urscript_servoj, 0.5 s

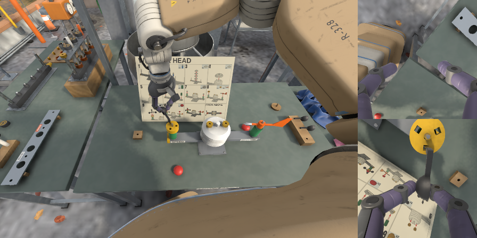R joints 113 1 -122 80 -63 25 68, 435 -110 178, 2 -3 -100, -20 98 -3, 0, tips 0 -9 145, 0 7 146. L joints 141 59 -133 117 -81 23 -19, 322 409 252, 0 0 -100, 94 34 0, 56, tips 0 37 146, 0 -36 146. Torso joints 597. Base. Camera 85 -25 597, 55 -22 -81, -37 -93 0
servoj([1.9676, 0.0108, -2.1307, 1.4036, -1.1060, 0.4430, 1.1874]) # right
rq_move(255) # right
set_thumb([0.000, -0.009, 0.145]) # right
set_index([0.000, 0.007, 0.146]) # right
servoj([2.4681, 1.0217, -2.3213, 2.0458, -1.4203, 0.3940, -0.3326]) # left
rq_move(141) # left
set_thumb([0.000, 0.037, 0.146]) # left
set_index([0.000, -0.036, 0.146]) # left
set_torso([0.597])
set_base([0.000, 0.000, 0.0000])

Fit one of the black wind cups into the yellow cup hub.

servoj([1.9505, 0.0793, -2.1105, 1.4755, -1.0761, 0.3769, 1.2258]) # right
set_thumb([0.000, 0.007, 0.138]) # right
set_index([0.000, -0.016, 0.134]) # right
servoj([2.4684, 1.0227, -2.3217, 2.0454, -1.4205, 0.3937, -0.3338]) # left
rq_move(140) # left
set_base([0.000, 0.000, 0.0005])
